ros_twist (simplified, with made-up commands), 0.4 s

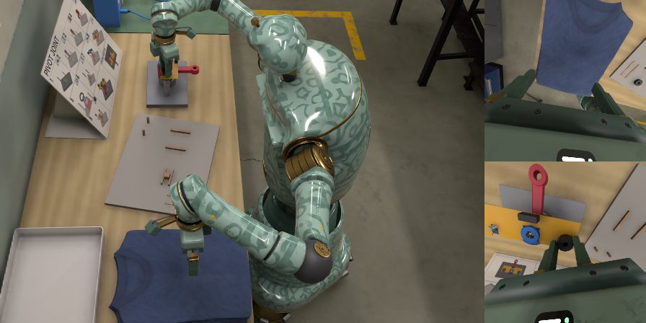R 450 -314 937, 0 0 -100, -35 94 0, 30. L 438 415 1024, 0 0 -100, 0 -100 0, 110. Base. Camera 500 1082 2164, -15 -62 -77, -99 15 7

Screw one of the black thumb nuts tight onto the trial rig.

right_twist: {linear: {x: 0.001, y: 0.003, z: -0.002}, angular: {x: -0.01, y: 0.01, z: 2.08}}
right_gripper: {position: 0.045}
left_twist: {linear: {x: 0.000, y: 0.000, z: 0.000}, angular: {x: 0.00, y: 0.00, z: 0.00}}
left_gripper: {position: 0.110}
cmd_vel: {linear: {x: 0.000, y: 0.000}, angular: {z: 0.000}}
